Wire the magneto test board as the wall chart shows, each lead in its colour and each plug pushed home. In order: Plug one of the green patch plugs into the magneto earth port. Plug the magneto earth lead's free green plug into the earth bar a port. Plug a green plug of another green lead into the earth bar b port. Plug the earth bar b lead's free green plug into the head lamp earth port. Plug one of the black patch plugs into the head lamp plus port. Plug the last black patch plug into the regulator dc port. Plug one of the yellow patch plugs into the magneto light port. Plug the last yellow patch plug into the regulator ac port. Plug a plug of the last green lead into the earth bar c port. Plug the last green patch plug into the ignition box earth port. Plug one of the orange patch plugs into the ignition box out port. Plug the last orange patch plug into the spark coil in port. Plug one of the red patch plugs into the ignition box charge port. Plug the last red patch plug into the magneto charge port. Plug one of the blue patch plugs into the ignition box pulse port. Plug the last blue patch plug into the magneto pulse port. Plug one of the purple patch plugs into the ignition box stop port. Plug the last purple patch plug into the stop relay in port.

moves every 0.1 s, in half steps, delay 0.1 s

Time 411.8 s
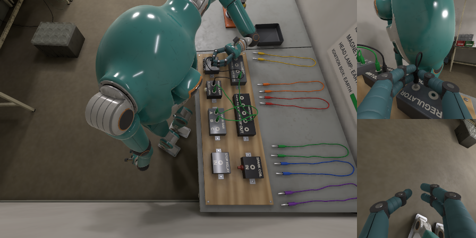C568 R406803302446575538506458591017t500482645i512516646m488516646e450687294 L538676400414506449450504586004t500511645i512491646m488488647e544632473

Lt500489495i500508497m500510496
Lt500495498i500502499m500505498
Lt500502500i500496500m500499499
Lt500505501i500494501m500497500
hold
Lt500504501m500498500
L500494500503500496500t500501500i500499500m500499500
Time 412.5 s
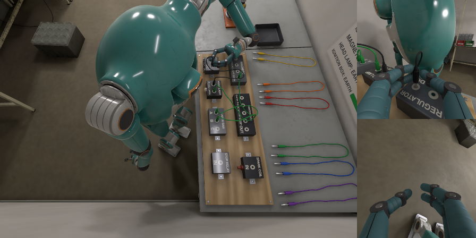C568 R406803302446575538506458591017t500482645i512516646m488516646e450687294 L538676400414506449450504586013t500516646i512486647m488485647e544632473

L497486499508500489500
L497488499510500488500t500494500i500506500m500505500
Li500505500
Lt500494500i500505500m500506500
L500504500t500500499i500506499m500501499
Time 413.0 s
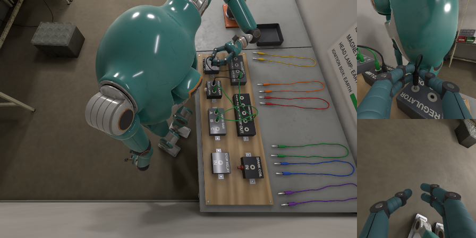C568 R406803302446575538506458591017t500482645i512516646m488516646e450687294 L538674400415514450450503586008t500513647i512489647m488486648e544626475

L500504500
L500502500502500499500t500484493i500511495m500513495
L500504500t500470485i500520490m500523490
L501506502t500462475i500527484m500530484
L501510502
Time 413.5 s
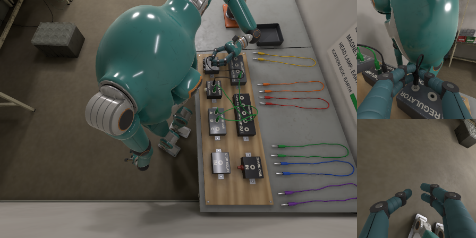C568 R406803302446575538506458591017t500482645i512516646m488516646e450687294 L538675400415514450450503586004t500511645i512491647m488488647e544627475

L501514502
L500518500t500465476
L497522499
L497520499
L501516502
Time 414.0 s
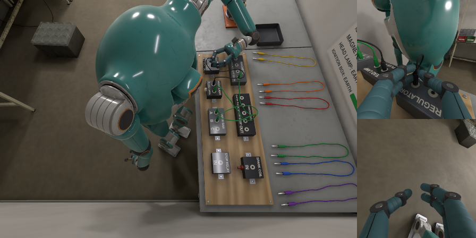C568 R406803302446575538506458591017t500482645i512516646m488516646e450687294 L538678400415514450450503586004t500511645i512491647m488488647e544629474

L501514502
L501516502
L499518503
hold
hold
L498508501t500468480i500525486m500527486
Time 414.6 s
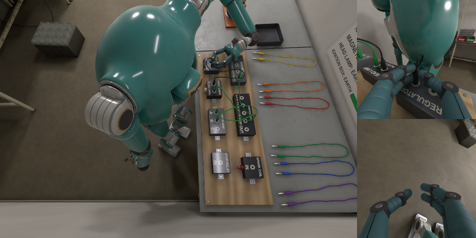C568 R406803302446575538506458591017t500482645i512516646m488516646e450687294 L538678400414513450450503587004t500510645i512491647m488488647e544630474

L501500502t500482490i500513493m500515493
L505498504t500500499i500498499m500501499
L513496507t500507501i500493500m500496500
L526486516t500507500i500493500
L539474523t500507500m500497499e515476499
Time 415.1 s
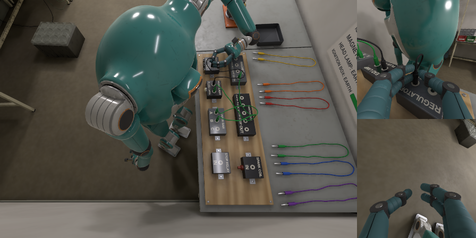C568 R406803302446575538506458591017t500482645i512516646m488516646e450687294 L539678400415514450450503586009t500513645i512488646m488486647e544629474

L543454523t500502500i500498500m500499500e519458502
L545434522
L545416518
L545408513
L544416507
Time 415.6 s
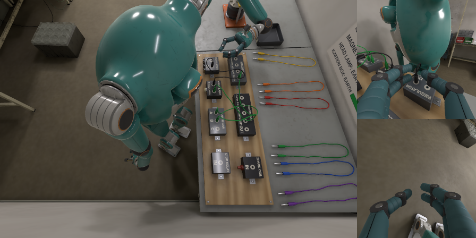C568 R406803302446575538506458591017t500482645i512516646m488516646e450687294 L551661406415515450450503586017t500518645i512483646m488484647e549613474

L544434502
L546456501
L543476501
L524490499
hold
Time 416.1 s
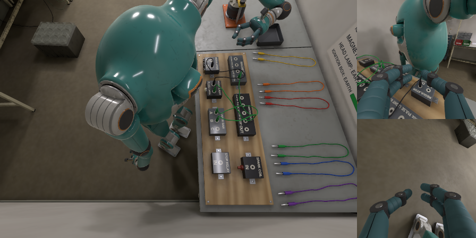C568 R406803302446575538506458591017t500482645i512516646m488516646e450687294 L563647407415515450450503587017t500518645i512483646m488484647e554611472

L500500500
hold
B500500501
B505499510
B513496527
B521493544
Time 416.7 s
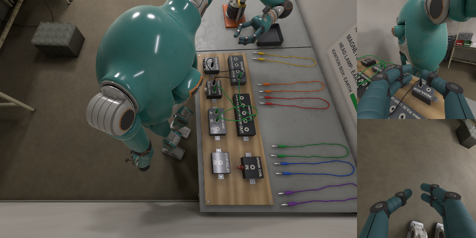C568 R408803300445575537504458591017t500482645i512516646m488516646e451687293 L563647409416514448448503586017t500518645i512483646m488484647e553611472

B527492556
B530492560
B528492556
B522493545
B513496528
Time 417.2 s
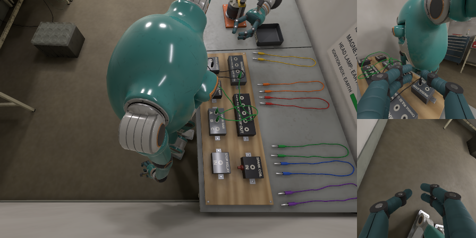C568 R432803278439575525485458590017t500482645i512516646m488516646e474687281 L562647415428514432432503573017t500518645i512483646m488484647e539611476

hold
hold
hold
hold
hold
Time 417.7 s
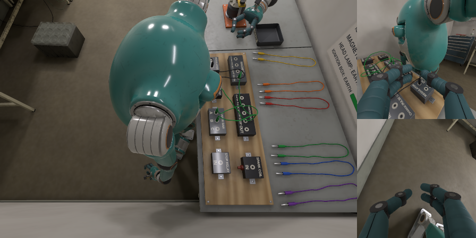C568 R436803275438575523483458589017t500482645i512516646m488516646e480687279 L561647417430514430430503571017t500518645i512483646m488484647e536611477

hold
hold
L521500501510498502500
L545500500522496504500
L560500499534494505500
L564502499542490508500
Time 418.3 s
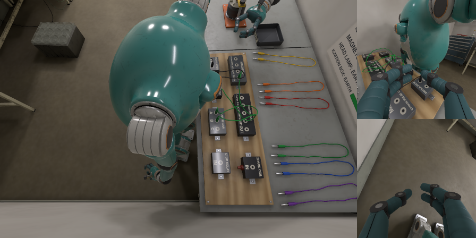C568 R436803275438575523483458589017t500482645i512516646m488516646e480687279 L566647417431519431429496570017t500518645i512483646m488484647e538611476

L563504499549486509500
L560506499552484509500
L555508499555480510500
L551510499556476509500
L545512500557472507500
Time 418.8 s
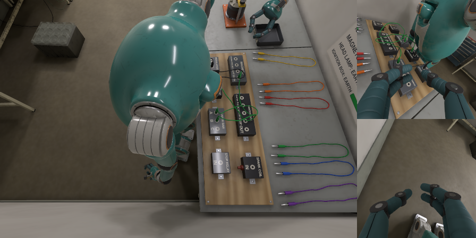C568 R436803275438575523483458589017t500482645i512516646m488516646e480687279 L584650416437546437422458547017t500518645i512483646m488484647e550608471

L542512499555470506500
L539514498554468504500
L535516498553464502500
L532518497550460501500
L530520498549458500500
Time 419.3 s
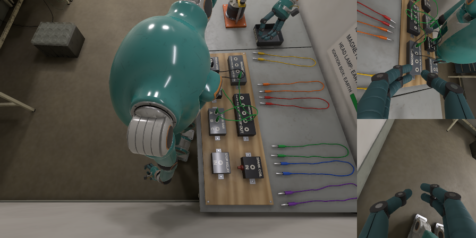C568 R436803275438575523483458589017t500482645i512516646m488516646e480687279 L595654416452573451418443495017t500518645i512483646m488484647e553603469

L529522499548458498500
L526522498546456497500
L525526496542452494500
L523528497540450491500
L521532498539450489500
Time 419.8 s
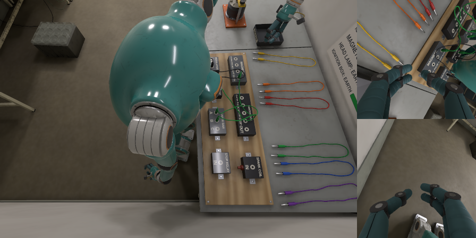C568 R436803275438575523483458589017t500482645i512516646m488516646e480687279 L603661416471591470431459441017t500518645i512483646m488484647e554600468

L519536497536450486500
L516542496532448484500
L514546497529450483500
L511548499525454483500
L508548498520462486500
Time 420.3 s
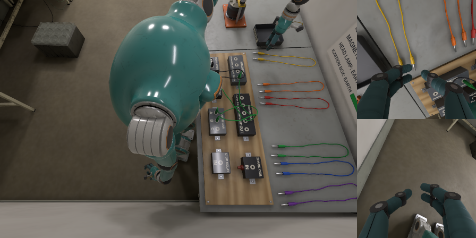C568 R436803275438575523483458589017t500482645i512516646m488516646e480687279 L608673415493599492464490407017t500518645i512483646m488484647e556602467

L504548498512476489500
L502546499506488495500e505516497
L501528502
L503508501500498500500
L500500500
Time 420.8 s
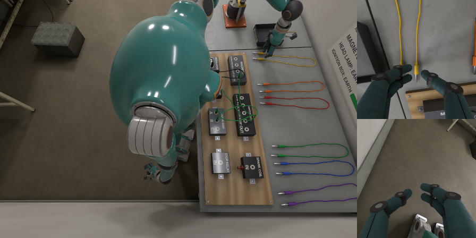C568 R436803275438575523483458589017t500482645i512516646m488516646e481687279 L609683415500600500479500402017t500518645i512483646m488484647e557606467

hold
L498504501
L496528500502496499500
L494554501502494499500
L496550500
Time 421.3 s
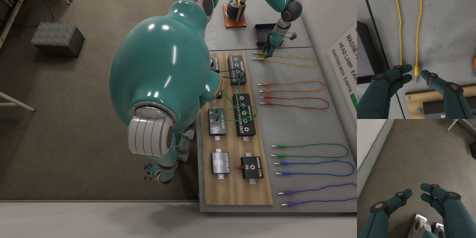C568 R436803275438575523483458589017t500482645i512516646m488516646e481687279 L609687415500600500481500402017t500518645i512483646m488484647e558609466

L498534501t500496500i500504500m500504500
L500524500t500495500i500505500m500505500
L500518500t500495500m500505500
L501514502t500496500i500505500m500505500
Lt500501500i500505500m500501500
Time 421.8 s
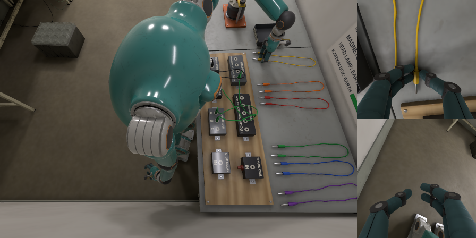C568 R436803275438575523482458589017t500482645i512516646m488516646e481687279 L608693415500600500482500402010t500514645i512488646m488487647e558612466

Lt500501500i500505500
Lt500496499i500503499m500504499
Lt500486494i500508496m500510496
Lt500477489i500515493m500517493
Lt500477489i500516492m500518492
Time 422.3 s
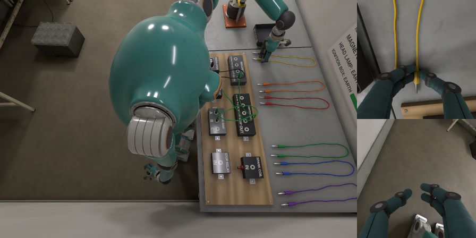C568 R436803275438575523483458589017t500482645i512516646m488516646e481687279 L609694415500600500482500402006t500513644i512491646m488489646e558612466

L498506501t500481491i500514494m500515494
L498500501t500483492i500512494m500514494
L498488501t500485493i500511495m500513495
L498470501m500512495
L499446498t500486494i500510496
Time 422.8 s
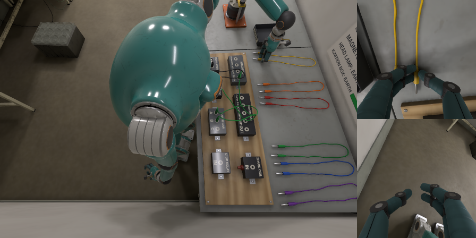C568 R436803275438575523483458589017t500482645i512516646m488516646e481687279 L608692415500600500482500402005t500512644i512491646m488489646e557610466

L495432496498502501500m500511496
L493420495492512506500t500487495
L487416493484526513500i500509496
L484420490478536514500
L480426488474540515500
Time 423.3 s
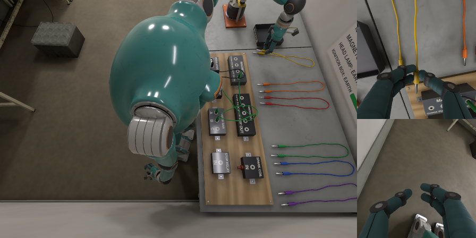C568 R436803275438575523483458589017t500482645i512516646m488516646e481687279 L606672414494600493469491405005t500512645i512491646m488489646e554599468

L478436487470542515500i500510496
L478446487466544513500
L475456486463546510500
L474462484460546509500
L474470484459546508500
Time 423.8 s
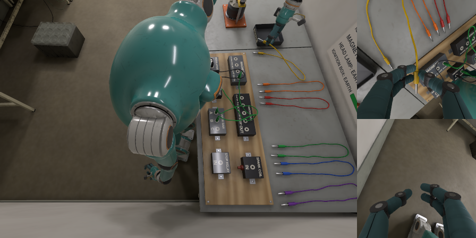C568 R436803275438575523483458589017t500482645i512516646m488516646e481687279 L599656410476592469437461433005t500512645i512491646m488489646e551595469

L473476482455546505500
L471482483453542501500
L471484483453540500500
L469490482450538499500
L470496481448536495500e499524503
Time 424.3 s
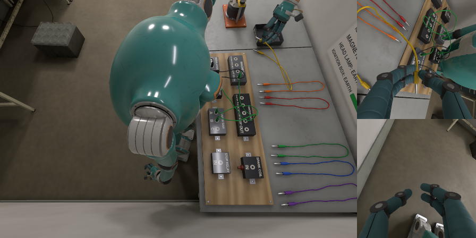C568 R436803275438575523483458589017t500482645i512516646m488516646e481687279 L591649405457573447421441484005t500512645i512491646m488489646e550599470

L470500481444534492500
L470504481444532491500
L468510481444528491500
L468516481443526489500
L468522481442520487500
